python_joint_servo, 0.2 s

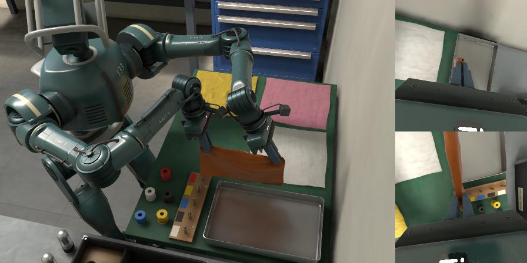R joints 97 3 -80 91 82 -98 61, 436 78 184, 26 4 -96, 42 -91 7, 8. L joints 101 28 -92 82 -109 85 -100, 616 156 188, 48 15 -86, 41 -91 7, 3. Torso joints 330. Base. Camera 989 -548 1076, -49 52 -70, 76 64 -6
right.servo_j([1.694, 0.050, -1.388, 1.584, 1.432, -1.703, 1.072])
right.gripper.move(0.008)
left.servo_j([1.768, 0.490, -1.604, 1.439, -1.906, 1.486, -1.744])
left.gripper.move(0.003)
torso.move(0.330)
base.move(0.000, 0.000, 0.000)

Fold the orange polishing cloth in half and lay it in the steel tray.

right.servo_j([1.701, 0.039, -1.411, 1.488, 1.405, -1.704, 0.969])
right.gripper.move(0.004)
left.servo_j([1.746, 0.438, -1.590, 1.304, -1.908, 1.419, -1.800])
left.gripper.move(0.004)
